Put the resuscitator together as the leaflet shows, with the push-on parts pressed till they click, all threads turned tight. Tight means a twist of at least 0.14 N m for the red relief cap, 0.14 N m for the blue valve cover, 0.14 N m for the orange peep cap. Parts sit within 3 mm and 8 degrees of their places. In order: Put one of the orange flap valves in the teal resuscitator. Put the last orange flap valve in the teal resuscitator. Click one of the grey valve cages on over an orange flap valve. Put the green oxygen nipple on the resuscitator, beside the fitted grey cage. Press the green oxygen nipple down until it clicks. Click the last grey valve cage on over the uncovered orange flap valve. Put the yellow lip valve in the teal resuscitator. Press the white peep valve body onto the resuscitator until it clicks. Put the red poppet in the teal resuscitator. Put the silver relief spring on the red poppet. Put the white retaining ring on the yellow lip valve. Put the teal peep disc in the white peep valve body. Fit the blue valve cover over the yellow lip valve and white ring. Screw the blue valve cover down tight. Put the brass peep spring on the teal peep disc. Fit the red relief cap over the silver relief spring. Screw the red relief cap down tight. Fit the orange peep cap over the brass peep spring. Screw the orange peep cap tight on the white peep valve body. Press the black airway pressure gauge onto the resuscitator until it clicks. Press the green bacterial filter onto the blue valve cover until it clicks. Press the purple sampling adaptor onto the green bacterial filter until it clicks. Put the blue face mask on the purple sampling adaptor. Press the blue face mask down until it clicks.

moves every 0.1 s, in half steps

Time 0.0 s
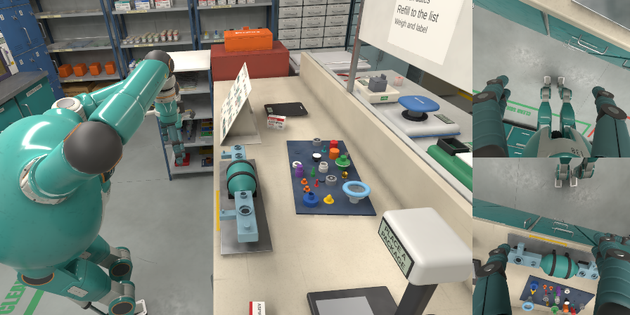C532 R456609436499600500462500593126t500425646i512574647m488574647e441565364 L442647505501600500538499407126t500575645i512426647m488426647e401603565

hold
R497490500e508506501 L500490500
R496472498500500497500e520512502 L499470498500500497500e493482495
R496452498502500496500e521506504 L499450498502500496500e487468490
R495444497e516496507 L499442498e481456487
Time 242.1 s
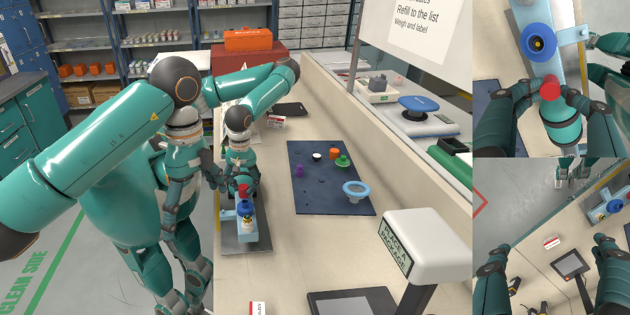C532 R484594355499600500550500587126t500425646i512574647m488574647e426569321 L505643431502600501405502532022t500520645i512480646m488481647e543576493

L501502502500610500500
L501502502500610500500e502508506
L500502500500610500500
L502502499500612500500
L502502499501610502500
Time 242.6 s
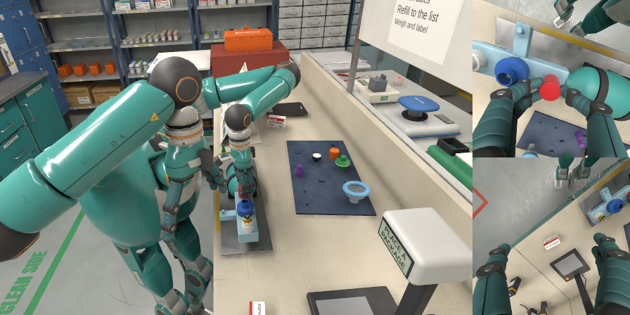C532 R484594355499600500550500587126t500425646i512574647m488574647e426569321 L505643431503600498477502597022t500520645i512480646m488481647e544580495

L502502499500604500500t500490497i500508497m500509497e501508504
L502502499500568500500t500497499i500503499m500503499
L500500500500528500500t500501500i500499500m500499500
Lt500502500i500498500m500498500
Lt500503500i500497500m500497500
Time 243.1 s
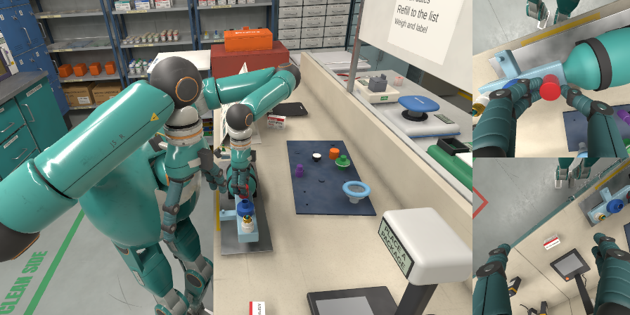C532 R484594355499600500550500587126t500425646i512574647m488574647e426569321 L506643431502600498528502596026t500522645i512478646m488479647e544581496

Lt500504500i500496500m500496500
Lt500506500i500494500m500493500
Li500496500m500495500
hold
L502500499500502500500
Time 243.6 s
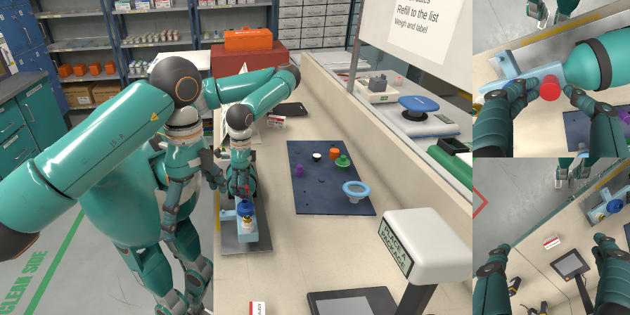C532 R484594355499600500550500587126t500425646i512574647m488574647e426569321 L506643431502600498528502596038t500528646i512473646m488473647e544581496

L500500500500494500500
L499500498500468500500
L499500498500438500500
L500500500500410500500
L498500501500394500500e498486494
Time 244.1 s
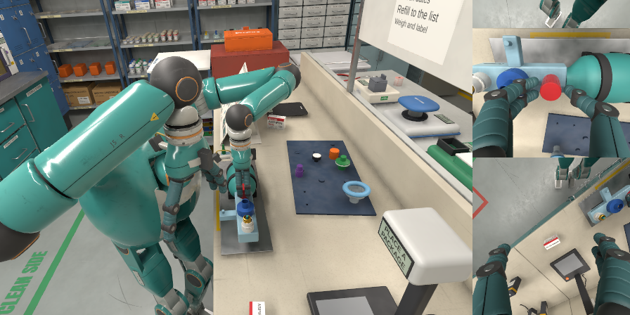C532 R484594355499600500550500587126t500425646i512574647m488574647e426569321 L506643431502600498487502599039t500529646i512473646m488473647e544580495

L497502500500388500500
L497502500500388500500
L499500498500388500500e496486495
L500500500500388500500
L499498498500388500500
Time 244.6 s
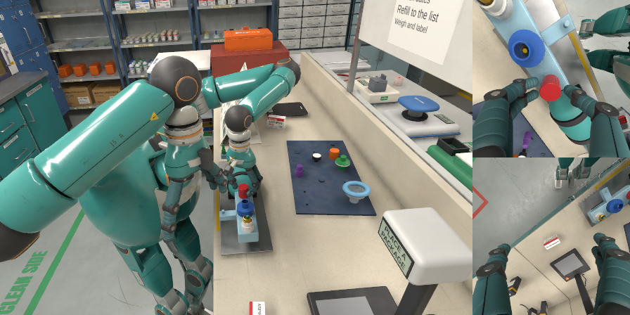C532 R484594355499600500550500587126t500425646i512574647m488574647e426569321 L505643431502600501408502540039t500529646i512473646m488473647e543577493

L499500498500388500500e497486497
L499500498500388500500
L502500499500388500500
L502500499500386500500e497486503
L502500499500388500500
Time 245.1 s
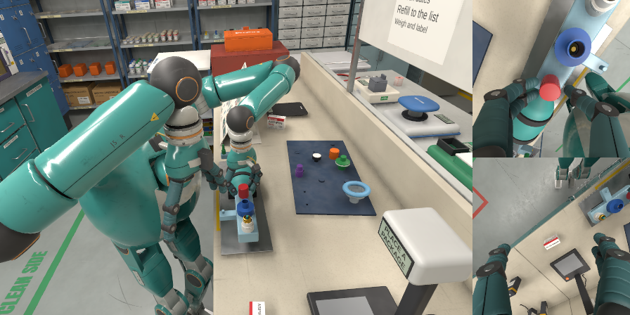C532 R484594355499600500550500587126t500425646i512574647m488574647e426569321 L505644431500600502419501442039t500529646i512473646m488473647e542573493

L502500499500388500500
L502500499500388500500e495486504
L502500499500386500500
L502500499499388498500
L501500502502388499500e494484505
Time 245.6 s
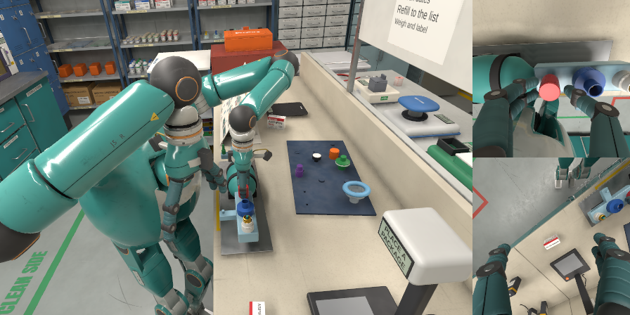C532 R484594355499600500550500587126t500425646i512574647m488574647e426569321 L505643430498600500498500400039t500529646i512473646m488473647e541570494

L501500502500388500500
L503500500500388500500
L501504502500386500500e494484502
L501500502500386500500
L501498502500388500500t500495500i500504500m500506500
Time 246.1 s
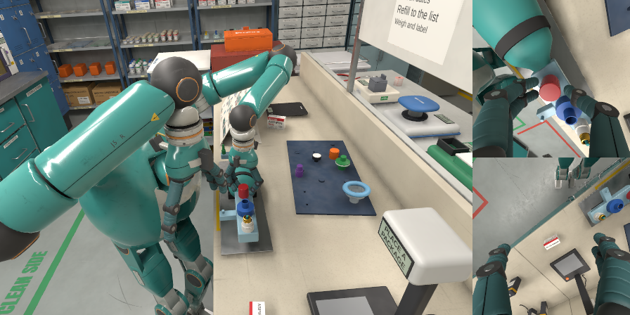C532 R484594355499600500550500587126t500425646i512574647m488574647e426569321 L506644431499600498590500457039t500529646i512473646m488473647e539566496

L500500503500388500500e493482501
L500500503500386500500t500495500i500504500m500506500
L501500502500388500500t500495500i500504500m500506500
L500500500500404500500t500495500i500504500m500506500
L500500500500446500500t500495500i500504500m500501499e493486495
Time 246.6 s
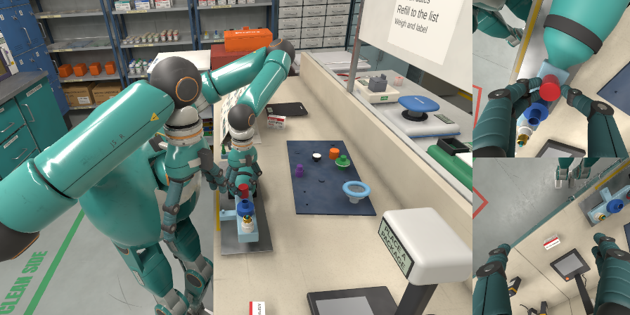C532 R484594355499600500550500587126t500425646i512574647m488574647e426569321 L506644431500600497586501552026t500522646i512478646m488479647e538562496

Lt500496499i500502500m500504499
L498500501500498500500t500492496i500505498m500507497
L498500501500516500500t500490496i500507498m500509497
L500500500500558500500t500491497i500506498
L499500498500594500500t500489497i500507498m500509498
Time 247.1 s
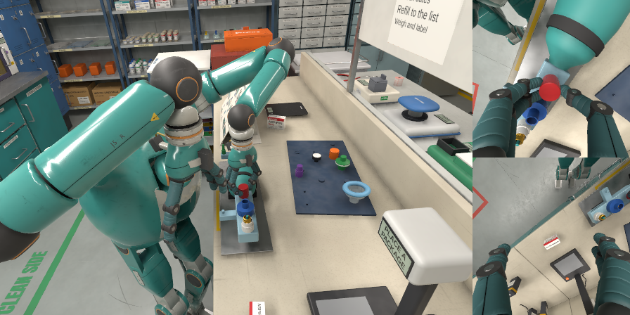C532 R484594355499600500550500587126t500425646i512574647m488574647e426569321 L506644431500600497587501550024t500521645i512479646m488481647e538561495

L499500498500608500500t500489496i500508498m500509497
L499500498500610500500t500488496m500509497e506516498
L499500498500610500500t500487495i500509497m500510497
L499500498500610500500
L499500498500610500500
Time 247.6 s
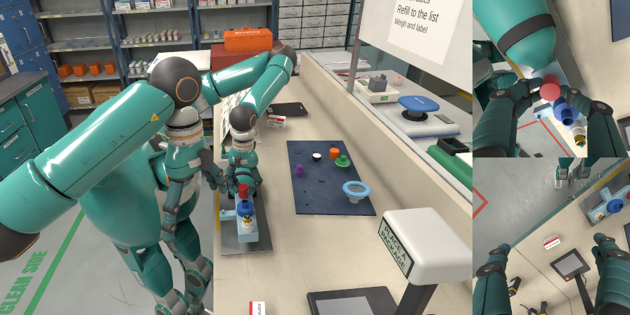C532 R484594355499600500550500587126t500425646i512574647m488574647e426569321 L506644430498600498585500447023t500521645i512479646m488481647e540567495

L499498498500610500500e503510495
L497498500500610500500
L497500500500612500500
L498500501500610500500
L498498501500610500500e503510495
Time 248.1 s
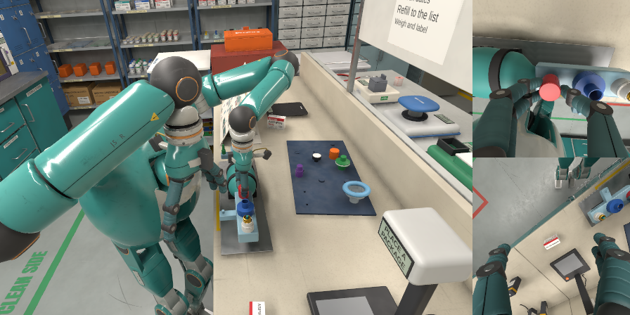C532 R484594355499600500550500587126t500425646i512574647m488574647e426569321 L505644430498600501500501400023t500520645i512479646m488481647e541571494

L498500501500610500500
L498500501500610500500
L498498501500610500500e502510496
L498498501500612500500
L500500500500610500500
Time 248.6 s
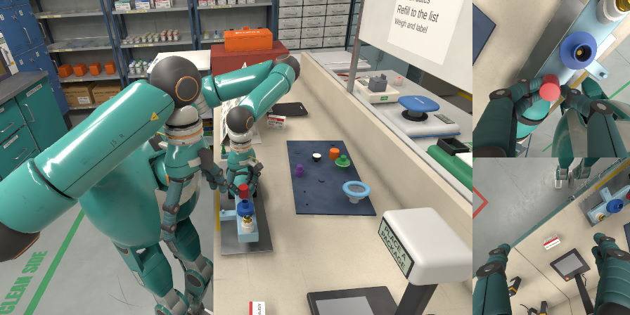C532 R484594355499600500550500587126t500425646i512574647m488574647e426569321 L505644431500600502415501447023t500520645i512479646m488481647e542574493

L500500500500608500500e503510500
L500498500500610500500
L501498502500610500500
L501500502500610500500e504510505
L500500500500610500500
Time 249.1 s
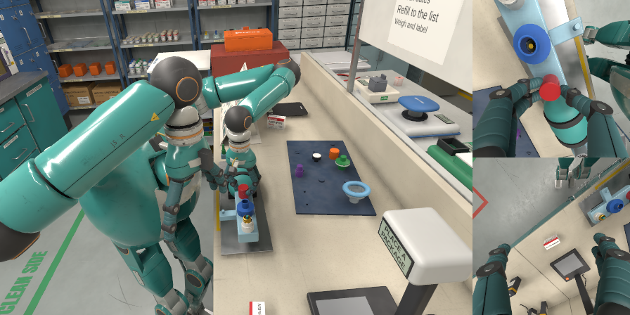C532 R484594355499600500550500587126t500425646i512574647m488574647e426569321 L505644431503600501410502544023t500520645i512479646m488481647e543577493

L500498500501608502500
L502498499501610502500e501510507
L502500499500610500500
L502498499500610500500
L502500499500610500500e504510505
